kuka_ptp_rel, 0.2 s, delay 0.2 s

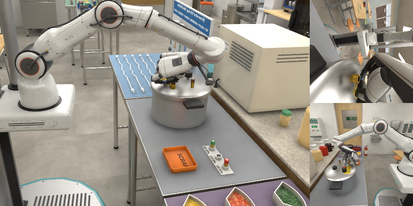R joints 7 50 63 -46 162 81, 586 57 185, -10 69 -72, -99 -10 4, 3, tips 24 48 154, 26 81 157, 9 63 93, -14 59 82, -30 58 75. Torso joints 521. Base. Camera 333 -1186 735, 15 87 -46, 99 -15 5

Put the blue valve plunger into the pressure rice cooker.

PTP_REL {A1 0.03, A2 -0.37, A3 0.22, A4 -0.53, A5 0.58, A6 -0.50}
GRIP(0.0)
